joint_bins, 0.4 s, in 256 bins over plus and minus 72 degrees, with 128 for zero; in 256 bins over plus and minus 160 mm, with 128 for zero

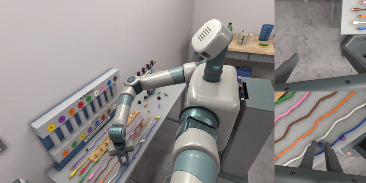R joints 77 -10 -102 93 -103 81 -20, 421 197 19, 0 0 -100, -81 -58 1, 25. L joints 18 108 -21 111 105 -81 14, 397 603 260, 0 0 -100, 0 -100 0, 128. Torso joints 773. Base. Camera 76 613 876, 38 -73 -57, -91 -40 -9

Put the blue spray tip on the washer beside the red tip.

128 128 128 128 128 128 128 21 128 128 128 128 128 128 128 255 128 128 128 128
